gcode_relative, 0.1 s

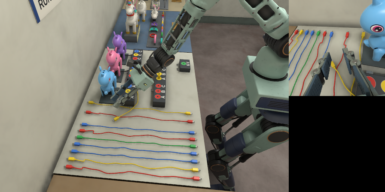R 655 191 94, 65 38 -65, 51 -86 0, 34. Base. Camera 419 800 749, 13 -70 -70, -98 -19 1

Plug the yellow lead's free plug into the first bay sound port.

G91 G1 X-1.7 Y8.6 Z-8.0 A-0.6 B1.0 C5.6 S34.0
